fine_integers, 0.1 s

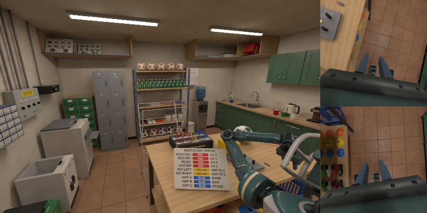R 405 -198 318, 43 6 -90, 10 -99 -1, 30. L 390 242 315, 43 -1 -90, -1 -100 0, 30. Base. Camera -586 -142 862, 33 91 -23, 94 -35 -1
40519,-19846,31814,-30230,-1549,-6970,3026,38968,24212,31487,30562,-176,6936,2971,0,0,0

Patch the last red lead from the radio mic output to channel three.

40565,-19820,31773,-30232,-1552,-6960,3026,38999,24223,31465,30566,-174,6922,2971,5687,-733,272
